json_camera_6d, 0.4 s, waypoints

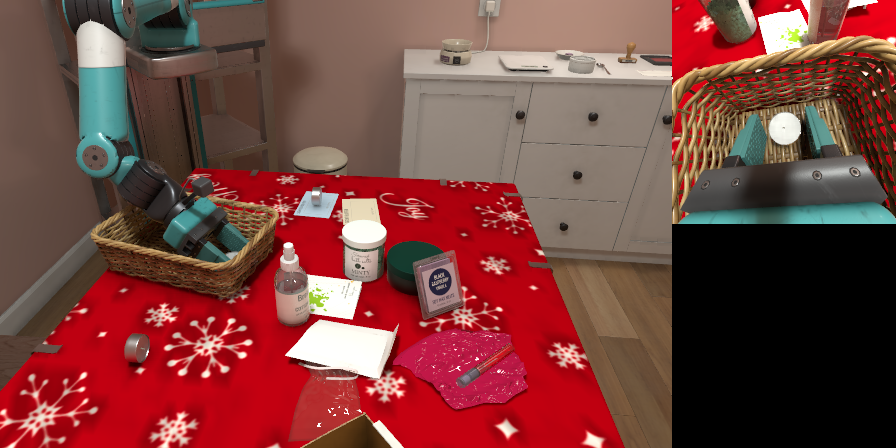R -181 52 858, 77 64 4, -35 48 -80, 50. Camera 512, 0 -86 -51
{"arm": {"position": [-0.181, 0.052, 0.858], "rotation": [0.531, -0.605, -0.593, -0.352, 0.479, -0.804], "gripper": 0.050}}

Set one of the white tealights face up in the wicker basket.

{"arm": {"position": [-0.181, 0.021, 0.844], "rotation": [0.557, -0.624, -0.548, -0.319, 0.448, -0.835], "gripper": 0.050}}
